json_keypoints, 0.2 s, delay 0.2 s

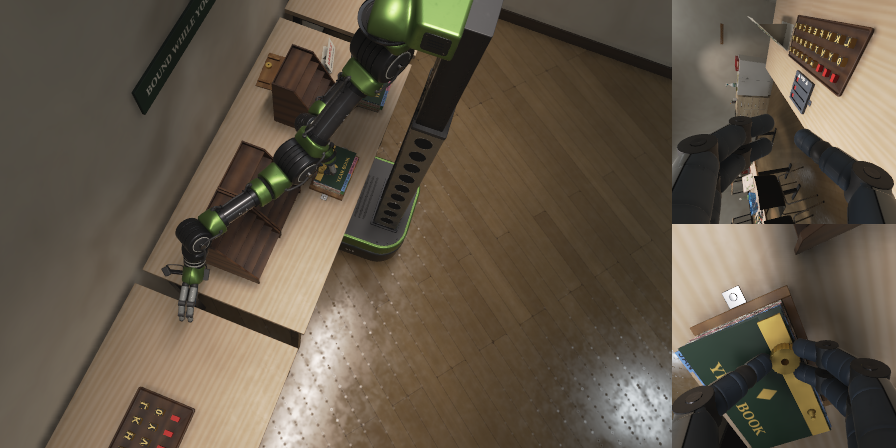R 188 261 85, 1 -1 -100, 95 -33 1, 16, tips 0 -18 145, 12 16 146, -12 15 146. L 358 923 301, -19 91 -37, 13 -35 -93, 18, tips 0 18 146, 12 -17 147, -12 -17 147. Base. Camera -11 1059 1723, 5 -35 -94, -94 -33 7
{"right": {"points": [187.0, 262.4, 205.5, 171.2, 267.3, 85.2, 205.7, 255.4, 85.8], "thumb": [0.0, -18.1, 145.1], "index": [11.5, 15.9, 146.1], "middle": [-11.5, 15.0, 145.8]}, "left": {"points": [381.1, 814.3, 345.2, 360.7, 916.7, 283.0, 355.7, 930.0, 318.0], "thumb": [0.0, 17.8, 145.8], "index": [11.5, -17.0, 146.9], "middle": [-11.5, -17.2, 146.7]}, "base": [0.0, 0.0, 0.000]}

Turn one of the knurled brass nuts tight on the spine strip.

{"right": {"points": [188.8, 261.6, 205.8, 186.6, 272.6, 85.8, 191.0, 251.4, 85.8], "thumb": [0.0, -5.6, 140.4], "index": [11.5, 8.7, 143.5], "middle": [-11.5, 9.3, 144.2]}, "left": {"points": [381.4, 814.6, 345.0, 361.0, 916.9, 282.9, 356.0, 930.2, 317.7], "thumb": [0.0, 17.9, 146.0], "index": [11.5, -17.4, 146.5], "middle": [-11.5, -17.1, 146.7]}, "base": [0.0, -0.1, 0.000]}
